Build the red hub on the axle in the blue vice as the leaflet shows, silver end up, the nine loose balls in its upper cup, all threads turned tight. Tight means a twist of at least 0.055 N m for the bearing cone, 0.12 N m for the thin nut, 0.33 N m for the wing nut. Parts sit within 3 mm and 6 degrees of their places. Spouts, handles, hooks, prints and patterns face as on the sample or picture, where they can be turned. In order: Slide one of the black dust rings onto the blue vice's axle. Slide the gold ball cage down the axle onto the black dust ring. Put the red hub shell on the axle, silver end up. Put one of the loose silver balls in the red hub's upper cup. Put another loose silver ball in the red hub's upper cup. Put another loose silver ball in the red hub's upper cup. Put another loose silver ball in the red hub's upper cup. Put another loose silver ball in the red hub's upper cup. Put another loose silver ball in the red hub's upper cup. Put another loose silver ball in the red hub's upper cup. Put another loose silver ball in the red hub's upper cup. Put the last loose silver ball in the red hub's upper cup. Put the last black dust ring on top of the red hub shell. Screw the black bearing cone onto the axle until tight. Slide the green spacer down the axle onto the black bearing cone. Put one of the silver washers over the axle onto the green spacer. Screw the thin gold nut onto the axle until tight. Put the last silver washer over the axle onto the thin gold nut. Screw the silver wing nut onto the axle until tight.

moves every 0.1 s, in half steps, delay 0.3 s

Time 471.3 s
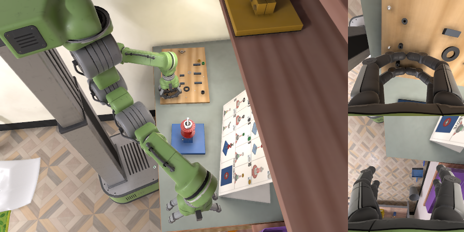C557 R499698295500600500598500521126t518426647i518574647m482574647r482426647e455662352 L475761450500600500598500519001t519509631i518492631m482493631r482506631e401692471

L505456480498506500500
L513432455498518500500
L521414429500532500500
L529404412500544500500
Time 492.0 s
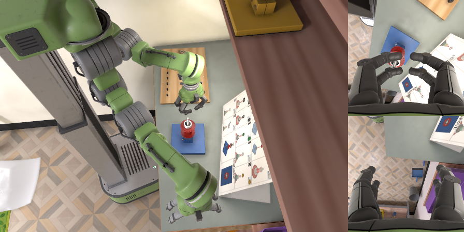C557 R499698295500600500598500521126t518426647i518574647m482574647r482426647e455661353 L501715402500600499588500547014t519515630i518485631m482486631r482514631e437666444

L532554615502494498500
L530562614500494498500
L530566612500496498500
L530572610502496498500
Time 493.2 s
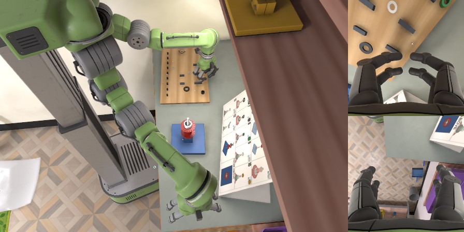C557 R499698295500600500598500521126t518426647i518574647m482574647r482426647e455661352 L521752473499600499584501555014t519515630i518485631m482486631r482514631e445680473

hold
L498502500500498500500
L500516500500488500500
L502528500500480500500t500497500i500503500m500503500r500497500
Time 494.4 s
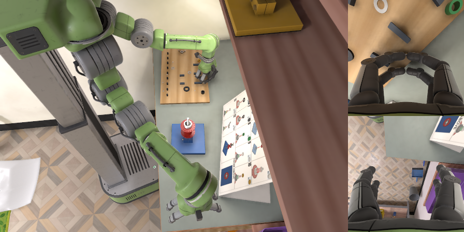C557 R499698295500600500598500521126t518426647i518574647m482574647r482426647e455661352 L523761476500600500577500563001t519508631i518491631m482493631r482508631e448680474

L496496500t500497499i500504498m500505498r500497498
L495486490r500497499
L490472473
L482454447500496498500
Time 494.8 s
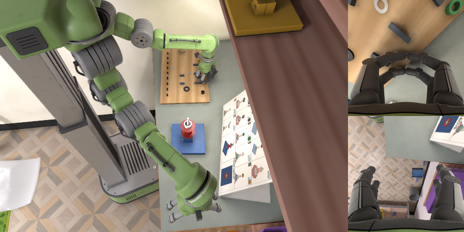C557 R499698295500600500598500521126t518426647i518574647m482574647r482426647e455661352 L522761476500600500577500563001t519509630i518492631m482494630r482506630e447680474

L472442420500490500500
L467436401500486500500
L468436395500484500500
L466438393500482502500e485490461
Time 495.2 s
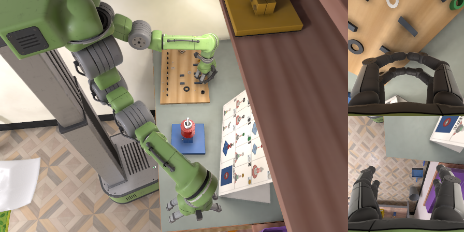C557 R499698295500600500598500521126t518426647i518574647m482574647r482426647e455661352 L521755470500600500577500564000t519508631i518492631m482494631r482507631e444681472

L466438391500482502500e491484459
L466438391498482502500e495480458
L466438389498480502500
L466442389498480502500
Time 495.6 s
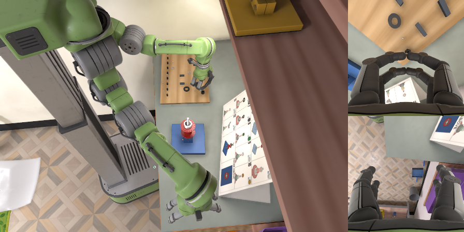C557 R499698295500600500598500521126t518426647i518574647m482574647r482426647e455661352 L514742448501600501569499572000t519508631i518492631m482494631r482507631e438680464

L466444387500480502500
L464444385500480500500
L464446387498482500500
L464450389498484502500
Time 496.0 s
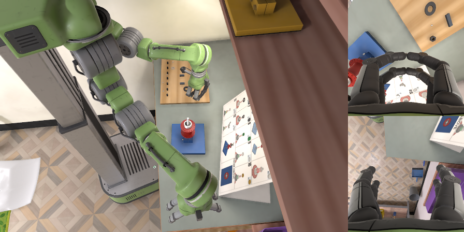C557 R499698295499600500598500521126t518426647i518574647m482574647r482426647e455661353 L508729425501600500558499581000t519508631i518492631m482494631r482507631e436675455

L466456395498486502500
L472468416498490500500
L480480442
L488490473
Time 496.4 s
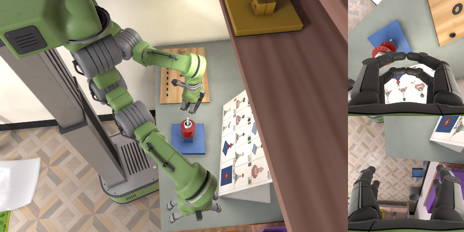C557 R499698295500600500598500521126t518426647i518574647m482574647r482426647e455661353 L502720403501600501548499588000t519508631i518492631m482494631r482507631e437666443

L494494494
L498498502
hold
L498502502500496500500
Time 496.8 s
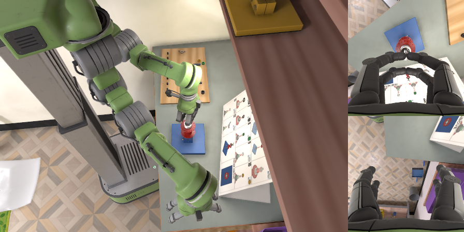C557 R499698295500600500598500521126t518426647i518574647m482574647r482426647e455661353 L497714387500600500543500591000t519508631i518492631m482494631r482507631e438661436

L498520500500486500500
L498538500500478500500
L500550502500476500500
L504552502500482500500
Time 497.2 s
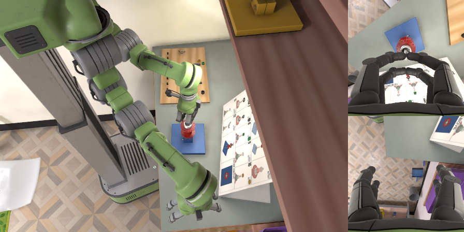C557 R499698295500600500598500521126t518426647i518574647m482574647r482426647e455661353 L497714387500600500542500591000t519508631i518492631m482494631r482507631e438661436

L506540500500490498500
L506522498t500498499i500503499m500503499r500497499
L502508498t500499500i500501500m500501500r500499500
L500502500498500500500t500501500i500499500m500499500r500501500
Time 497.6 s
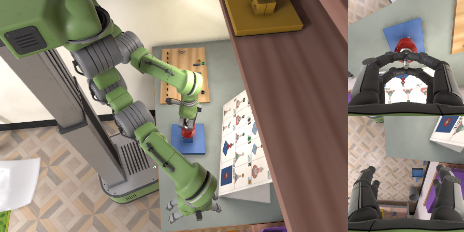C557 R499698295500600500598500521126t518426647i518574647m482574647r482426647e455661353 L498724386499600500527500596000t519508631i518492631m482494631r482507631e438664436

Lt500502500i500498500r500501500
Lt500503500i500497500m500498500r500502500
Lt500503500i500497500m500497500r500503500
Lt500505500i500494500m500493500r500506500
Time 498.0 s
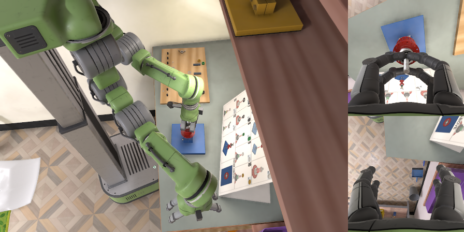C557 R499698295500600500598500521126t518426647i518574647m482574647r482426647e455661353 L499727386500600500526500597001t519508631i518492631m482494631r482507631e439665435

Li500496499m500493499
hold
hold
Lt500500499
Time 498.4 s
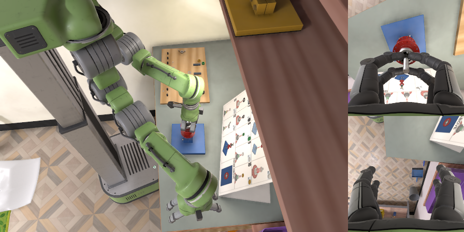C557 R499698295500600500598500521126t518426647i518574647m482574647r482426647e455661353 L499727386500600500526500597008t519512631i518488631m482491631r482511631e439665435

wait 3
L490474503
L481452509
L482442523
L487450543
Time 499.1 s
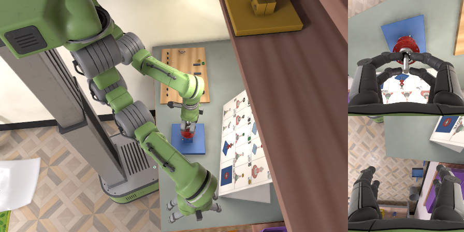C557 R499698295500600500598500521126t518426647i518574647m482574647r482426647e455661353 L499727386500600500526500597013t519515630i518486630m482485630r482514631e439665435

L488478581
L486510615502498502500
L482528631502496502500e459546573
L482534635
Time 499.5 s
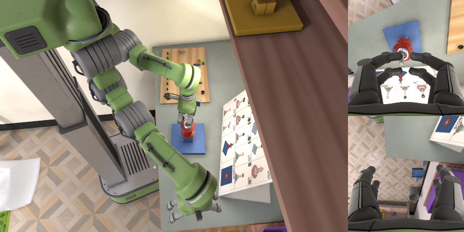C557 R499698295500600500598500521126t518426647i518574647m482574647r482426647e455661353 L496717390501600499526500597013t519515630i518486630m482485630r482514631e436663439

L480540635502496500500
L480542633502496500500
L482544633502496500500
L482544633502496500500
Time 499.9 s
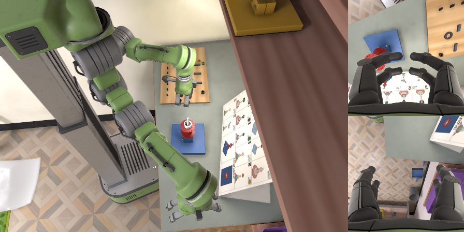C557 R499698295500600500598500521126t518426647i518574647m482574647r482426647e455661353 L493721416500600499524501597013t519515630i518486630m482485630r482514631e427672454

L482546633502496500500
L482546631502496500500
L480548631502496500500
L483548629502496500500
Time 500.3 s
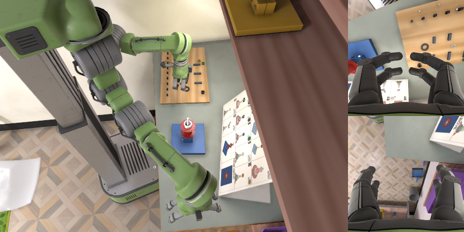C557 R499698295500600500598500521126t518426647i518574647m482574647r482426647e455661352 L489730444500600500521500598013t519515630i518486630m482485630r482514631e416679466

L483548629502496500500
L483548629502496500500
L483550629502496498500
L483548623502496498500
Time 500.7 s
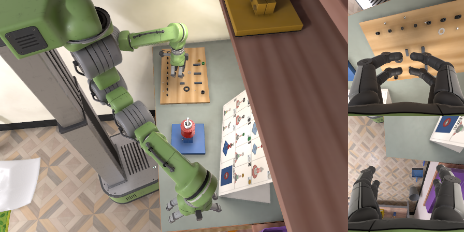C557 R499698295500600500598500521126t518426647i518574647m482574647r482426647e455661352 L486740472500600499519501598013t519515630i518486630m482485630r482514631e409684473

L485538599
L491526570
L495512538
hold
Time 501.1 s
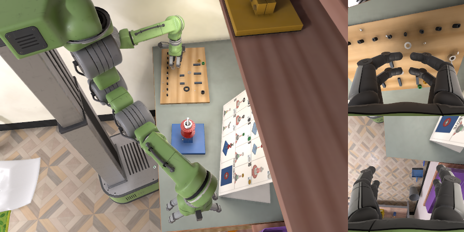C557 R499698295500600500598500521126t518426647i518574647m482574647r482426647e455661352 L482751498500600499516501599013t519515630i518486630m482485630r482514631e409688477

hold
L498500500
L498502500
L498516500
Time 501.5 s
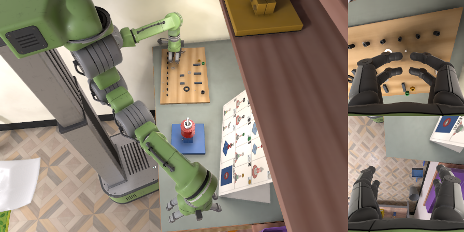C557 R499698295500600500598500521126t518426647i518574647m482574647r482426647e455661352 L481754508500600500516500599013t519515630i518486630m482485630r482514631e410689479

L500530502t500497500i500503500m500503500r500496499
L498532502t500495500i500505500m500505500r500494499
L498522500
L496512500t500496500i500505500m500505500r500495500
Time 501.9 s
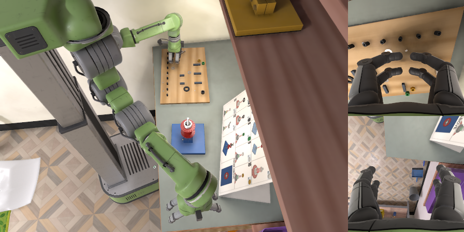C557 R499698295500600500598500521126t518426647i518574647m482574647r482426647e455661352 L481755508500600500515500599013t519515630i518486630m482485630r482514631e410689479

Lt500497500i500505500m500505500r500495500
Lt500497500i500505500m500505500r500495500
Lt500499500i500502500m500505500
Lt500499499i500503498m500502498r500498498
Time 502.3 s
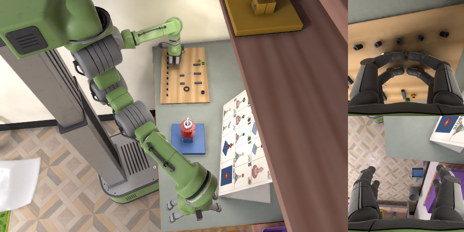C557 R499698295500600500598500521126t518426647i518574647m482574647r482426647e455661352 L481761508500600500515500599004t519510630i518490630m482490630r482509630e410691479

Lt500499498i500503497
Lt500497498i500505497m500504497r500496497
hold
L499488492i500504498m500504499r500496499
